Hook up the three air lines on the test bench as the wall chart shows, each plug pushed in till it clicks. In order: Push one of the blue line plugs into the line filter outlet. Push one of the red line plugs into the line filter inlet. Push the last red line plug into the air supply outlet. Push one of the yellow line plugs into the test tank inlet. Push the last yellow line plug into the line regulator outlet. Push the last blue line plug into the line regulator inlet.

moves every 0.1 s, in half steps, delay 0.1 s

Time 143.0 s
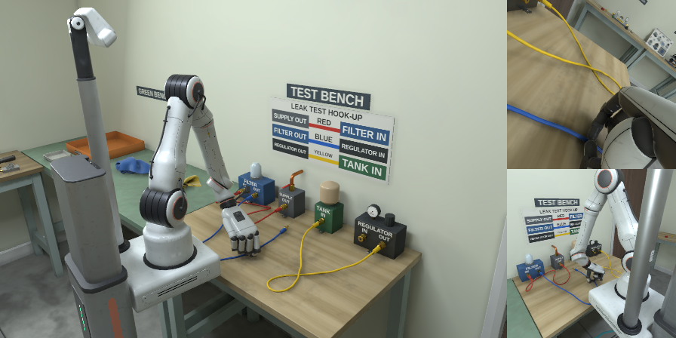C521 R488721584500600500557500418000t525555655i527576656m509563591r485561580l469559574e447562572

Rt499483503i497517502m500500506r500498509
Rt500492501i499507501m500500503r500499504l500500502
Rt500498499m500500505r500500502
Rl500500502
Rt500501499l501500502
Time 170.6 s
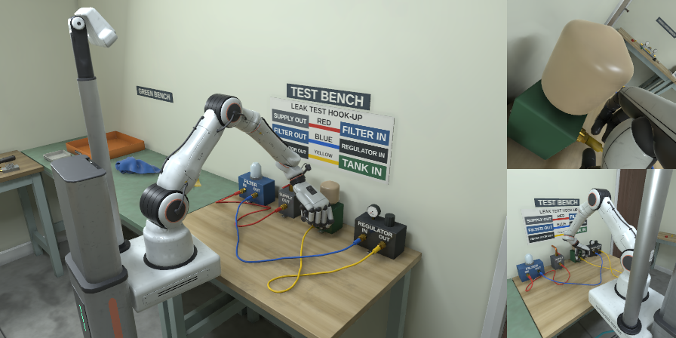C521 R557711615497600498570500429013t524542654i524592656m509561605r486557594l470556584e475581582

R492442492
R480420480
R465418463
R449422449
R439434441
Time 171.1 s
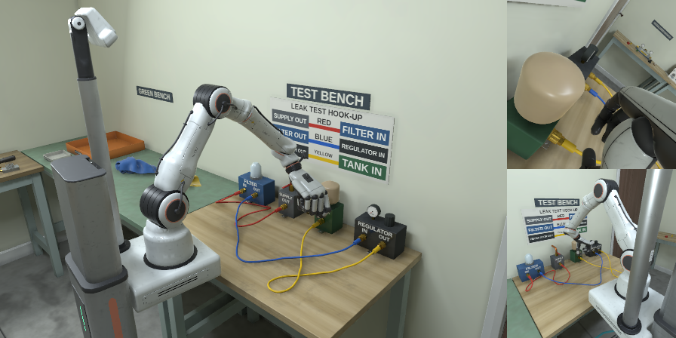C521 R550692608498600498570500429013t524542654i524592656m509561605r486557594l470555584e464568571

R436446434
R434452432
R430454430
R432454432
R439458441
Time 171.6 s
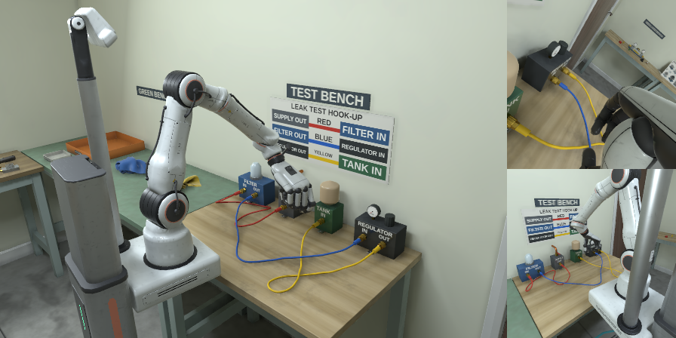C521 R532679590499600499570500429013t524542654i524592656m509561605r486557594l470555584e445556552

R449466449
R461474461
R473482473
R486490486
hold
